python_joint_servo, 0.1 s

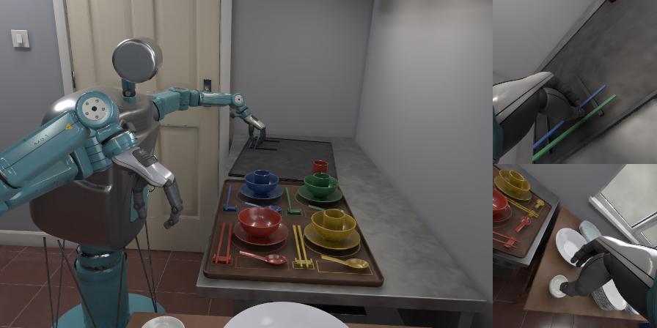R joints 121 116 -63 136 91 -94 38, 331 -467 202, 0 0 -100, 94 -34 0, 48, tips 15 15 124, 21 78 126, 4 78 125. L joints 97 85 -87 62 114 -53 -39, 520 647 26, 0 1 -100, -99 12 0, 2, tips 15 -38 125, 21 -55 126, 4 -55 127. Torso joints 158. Base. Camera 514 -1127 553, -2 94 -34, 100 3 3
right.servo_j([2.116, 2.017, -1.103, 2.369, 1.589, -1.646, 0.657])
right.gripper.move(0.048)
right.move_thumb(0.015, 0.015, 0.124)
right.move_index(0.021, 0.078, 0.126)
right.move_middle(0.004, 0.078, 0.125)
left.servo_j([1.691, 1.479, -1.512, 1.077, 1.987, -0.933, -0.675])
left.gripper.move(0.002)
left.move_thumb(0.015, -0.038, 0.125)
left.move_index(0.021, -0.055, 0.126)
left.move_middle(0.004, -0.055, 0.127)
torso.move(0.158)
base.move(0.000, 0.000, 0.000)

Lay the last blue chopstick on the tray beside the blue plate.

right.move_middle(0.004, 0.079, 0.125)
left.servo_j([1.694, 1.479, -1.511, 1.078, 1.984, -0.937, -0.672])
left.gripper.move(0.000)
left.move_thumb(0.016, -0.045, 0.122)
left.move_index(0.021, -0.052, 0.124)
left.move_middle(0.004, -0.053, 0.125)
